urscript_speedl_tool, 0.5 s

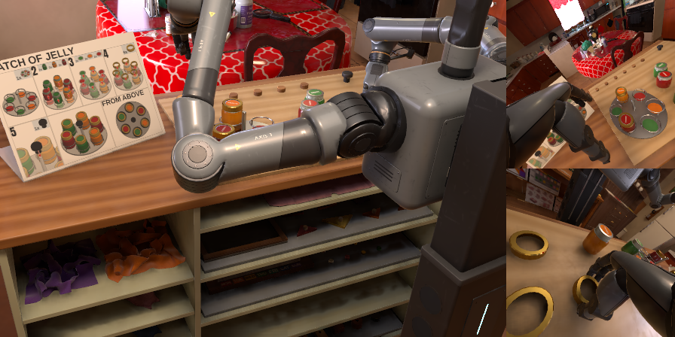R 417 840 1680, 0 100 1, -33 1 -94, 53, tips 16 11 124, 27 81 125, 6 81 125, -13 41 66. L -104 552 1304, 17 98 6, 32 1 -95, 95, tips 16 9 123, 29 -102 125, 6 -102 124, -13 -40 67. Base. Camera 870, 2 54 84, 100 -4 0

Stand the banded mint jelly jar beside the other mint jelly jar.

speedl(in_tool([-0.019, 0.011, -0.031, 0.00, 0.00, 0.00]), a=5) # right
rq_move(158) # right
set_thumb([0.004, 0.042, -0.012]) # right
set_index([-0.001, -0.012, -0.003]) # right
set_middle([0.000, -0.012, -0.006]) # right
set_ring([0.000, 0.000, -0.009]) # right
speedl(in_tool([0.000, 0.000, 0.000, 0.00, 0.00, 0.00]), a=5) # left
rq_move(4) # left
set_thumb([0.000, 0.000, 0.000]) # left
set_index([0.000, 0.000, 0.000]) # left
set_middle([0.000, 0.000, 0.000]) # left
set_ring([0.000, 0.000, 0.000]) # left
set_base([0.000, 0.000, 0.000])
